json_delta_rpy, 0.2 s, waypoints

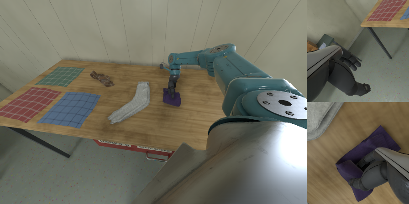R 388 -463 843, -67 66 -35, 25 -24 -94, 16, tips 16 33 125, 21 65 126, 4 63 125. L 515 380 952, 0 0 -100, -95 -30 1, 50, tips 15 -14 124, 21 -79 125, 4 -79 125. Base. Head -45 48. Camera 141 -55 1316, 47 -47 -74, -71 -71 0

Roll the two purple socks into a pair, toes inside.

{"right": {"position": {"x": 0.2, "y": -0.4, "z": -0.4}, "rotation": {"roll": -0.3, "pitch": -0.3, "yaw": 0.0}, "grip": 0.13, "thumb": {"thumb_x": -0.1, "thumb_y": 3.5, "thumb_z": -0.8}, "index": {"index_x": -0.1, "index_y": -1.8, "index_z": -0.6}, "middle": {"middle_x": 0.2, "middle_y": -0.5, "middle_z": -0.4}}, "left": {"position": {"x": -0.1, "y": -0.3, "z": 0.1}, "thumb": {"thumb_x": 0.1, "thumb_y": 0.3, "thumb_z": 0.0}, "index": {"index_x": -0.1, "index_y": 0.1, "index_z": 0.0}, "middle": {"middle_x": 0.1, "middle_y": 0.5, "middle_z": 0.0}}, "base": {"forward": 0.0, "left": 0.2, "turn_left": 0.0}}
